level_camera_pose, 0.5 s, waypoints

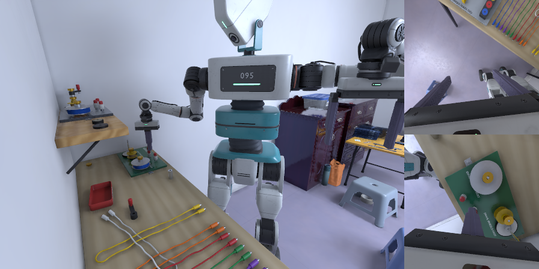R -322 434 1071, 0 100 0, -100 0 0, 0. L 412 197 490, 0 100 0, -96 0 28, 128. Base. Camera 515, -1 32 95, 100 3 0
R419608518500600500400500500000 L603549373500600500404500528128 B500500500

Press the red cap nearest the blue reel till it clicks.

R428611510500600500400500500000
